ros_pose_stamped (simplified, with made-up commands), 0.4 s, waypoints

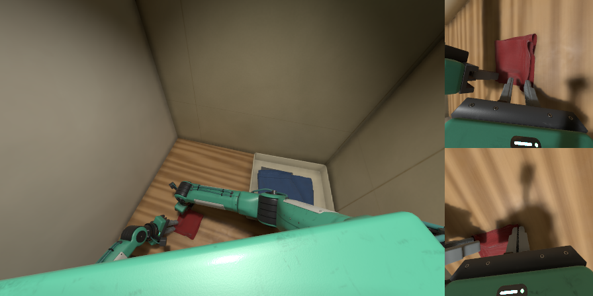R 450 133 15, 2 14 -99, 79 -61 -7, 2. L 368 192 32, 29 -53 -80, -65 50 -57, 25. Base. Head -9 52. Camera 128 -9 906, 61 -9 -79, -15 -99 0
right_pose: {position: {x: 0.4502, y: 0.1334, z: 0.0149}, orientation: {x: -0.897, y: -0.437, z: -0.037, w: 0.058}}
right_gripper: {position: 0.0020}
left_pose: {position: {x: 0.3676, y: 0.1920, z: 0.0322}, orientation: {x: -0.387, y: 0.866, z: -0.316, w: 0.026}}
left_gripper: {position: 0.0247}
base: {forward: 0.0000, left: 0.0000, turn_left: 0.000}
head: {pan: -0.151, tilt: 0.902}

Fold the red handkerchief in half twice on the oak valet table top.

right_pose: {position: {x: 0.4500, y: 0.1332, z: 0.0140}, orientation: {x: -0.897, y: -0.437, z: -0.037, w: 0.057}}
right_gripper: {position: 0.0060}
left_pose: {position: {x: 0.3487, y: 0.2054, z: 0.0419}, orientation: {x: -0.397, y: 0.873, z: -0.284, w: 0.020}}
head: {pan: -0.149, tilt: 0.905}
